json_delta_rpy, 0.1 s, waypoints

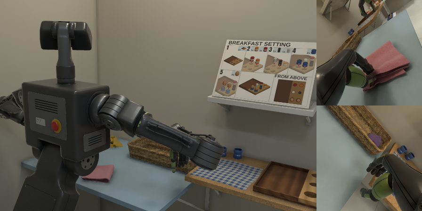R 422 -233 123, 0 1 -100, 96 28 0, 46, tips 15 17 124, 21 77 126, 4 77 125, -12 77 122, -27 79 109. L 340 215 36, 16 -33 -93, -40 84 -37, 1, tips 17 -37 125, 22 -53 126, 7 -51 127, -12 -47 122, -28 -49 110. Base. Camera -708 -872 707, 81 53 -23, 55 -83 2

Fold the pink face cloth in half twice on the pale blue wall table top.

{"right": {"position": {"x": -0.1, "y": -0.4, "z": 0.2}, "rotation": {"roll": 0.3, "pitch": -0.2, "yaw": 0.2}, "grip": 0.48, "thumb": {"thumb_x": -0.1, "thumb_y": 0.1, "thumb_z": 0.0}, "index": {"index_x": -0.1, "index_y": 0.2, "index_z": -0.9}, "middle": {"middle_x": 0.0, "middle_y": -0.1, "middle_z": 0.0}, "ring": {"ring_x": 0.0, "ring_y": -0.2, "ring_z": -0.2}, "little": {"little_x": 0.1, "little_y": 0.2, "little_z": 0.0}}, "left": {"position": {"x": 1.6, "y": -2.2, "z": 6.8}, "rotation": {"roll": 0.3, "pitch": 0.4, "yaw": 0.0}, "grip": 0.00, "thumb": {"thumb_x": 3.2, "thumb_y": -38.5, "thumb_z": -20.5}, "index": {"index_x": -3.1, "index_y": 21.0, "index_z": -10.2}, "middle": {"middle_x": -2.6, "middle_y": 14.2, "middle_z": -7.8}, "ring": {"ring_x": 0.0, "ring_y": 0.1, "ring_z": 0.0}, "little": {"little_x": 0.1, "little_y": 0.0, "little_z": 0.0}}, "base": {"forward": -0.2, "left": 0.0, "turn_left": 0.0}}
